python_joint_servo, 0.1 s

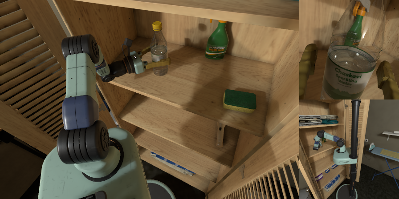R joints 11 58 99 -106 84 -22, 387 -278 1212, 11 -99 1, -99 -11 0, 100. Torso joints 933. Camera -128 -125 1611, 61 -9 -78, -28 -95 -11
arm.servo_j([0.183, 1.007, 1.730, -1.845, 1.462, -0.387])
arm.gripper.move(0.100)
torso.move(0.933)

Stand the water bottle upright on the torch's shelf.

arm.servo_j([0.181, 1.009, 1.724, -1.842, 1.463, -0.391])
arm.gripper.move(0.060)
